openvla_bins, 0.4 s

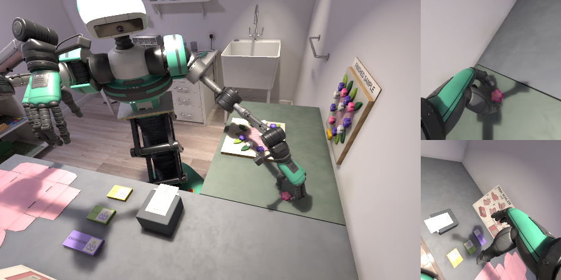R -360 -37 506, 7 76 65, 19 63 -75, 96, tips 15 -12 123, 21 106 124, 4 106 125, -13 107 122, -28 104 102. L 283 192 719, 6 76 65, -67 -45 59, 42, tips 15 -18 125, 24 -76 125, 6 -76 125, -10 -40 66, -22 -39 60. Base. Camera 667, -7 -76 -65

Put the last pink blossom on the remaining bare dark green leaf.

128 128 128 128 128 128 255 128 128 128 128 128 128 128 128 128 128 128 128 128 128 128 128 130 129 128 128 128 113 128 128 128 128 128 128 128 128 128 128 128 128 128 128 128 128 128 128
